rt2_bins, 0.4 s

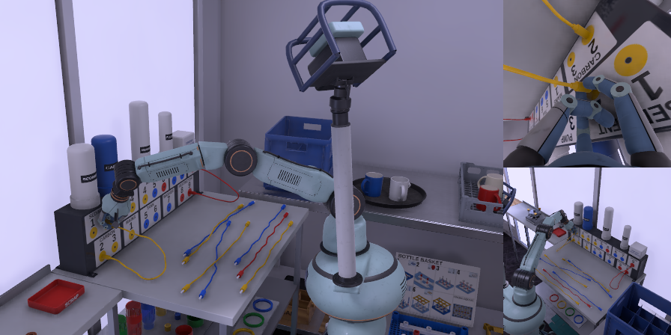R 702 273 146, 49 -24 -84, 87 14 47, 20, tips 0 28 102, 12 -5 143, -11 -5 143. Base. Camera -283 1545 889, 33 -88 -33, -93 -36 2

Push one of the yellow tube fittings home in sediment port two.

0 128 127 128 173 129 128 246 128 128 128 128 128 128 128 128 128 128 128 128
